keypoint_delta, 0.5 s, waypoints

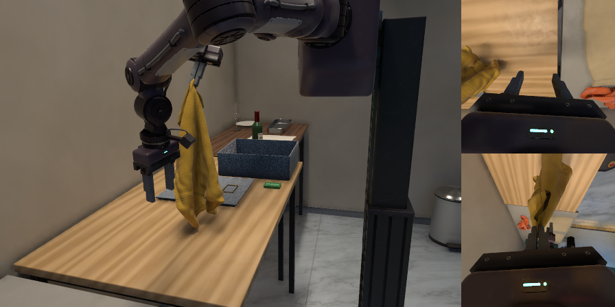R -114 75 1091, -32 85 -41, 94 23 -25, 2. L -183 311 791, -4 99 12, -51 9 -86, 59. Base. Camera 1333, -1 27 96, 100 4 0

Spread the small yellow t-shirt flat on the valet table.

R500488498505502498496504509 L515507491488500525506493511 B500500500
